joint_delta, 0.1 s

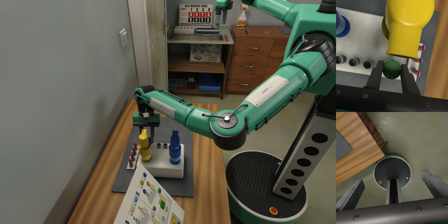R joints 104 29 -75 106 -72 107 -99, 494 -80 475, 0 0 -100, 0 -100 0, 110. L joints 51 59 -55 81 56 -100 130, 583 563 129, -14 31 -94, 91 41 0, 33. Torso joints 725. Base. Camera 197 1049 764, 39 -68 -62, -88 -48 -2

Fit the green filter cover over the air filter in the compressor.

L493496499493497509499493 B500500500
